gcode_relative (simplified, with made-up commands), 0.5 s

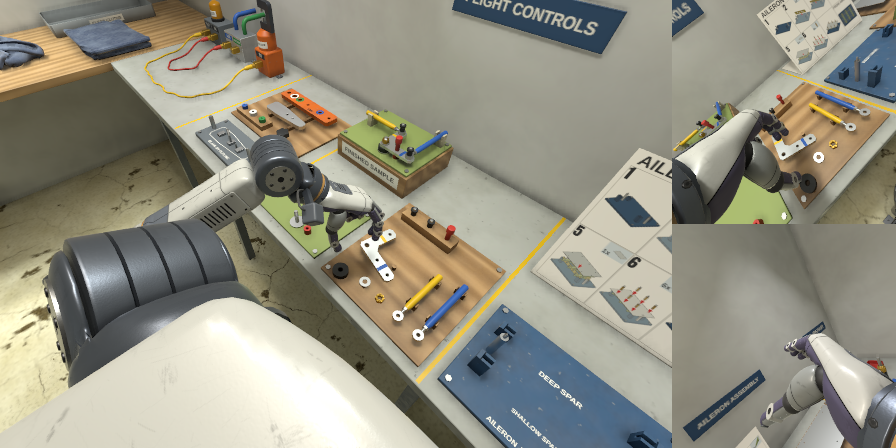R 478 -427 529, 94 20 -26, 29 -89 36, 96, tips 15 -12 123, 21 106 124, 4 106 125, -13 107 122, -28 104 102. L 369 311 123, 2 -17 -99, -95 31 -7, 60, tips 15 -9 124, 24 -84 126, 6 -84 125, -10 -40 67, -21 -39 60. Base. Head 49 50. Camera 100 58 606, 42 49 -77, 76 -65 0

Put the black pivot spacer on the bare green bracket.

T2 G91 G1 X-12.2 Y12.5 Z-65.1 A7.7 B0.8 C-0.2 S60.2
